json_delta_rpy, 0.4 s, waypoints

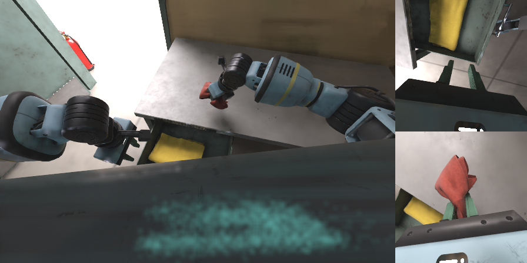R 567 -132 893, 37 16 -91, 40 -92 0, 19. L 335 176 932, 10 -3 -100, -93 34 -10, 35. Base. Camera 131 -7 1380, 49 -6 -87, -11 -99 0

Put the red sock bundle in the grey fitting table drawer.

{"right": {"position": {"x": -142.8, "y": 33.1, "z": -3.3}, "rotation": {"roll": -1.0, "pitch": 2.8, "yaw": -22.3}, "grip": 0.13}, "left": {"position": {"x": 0.0, "y": 0.0, "z": -0.3}}, "base": {"forward": 0.0, "left": -0.2, "turn_left": 0.0}}
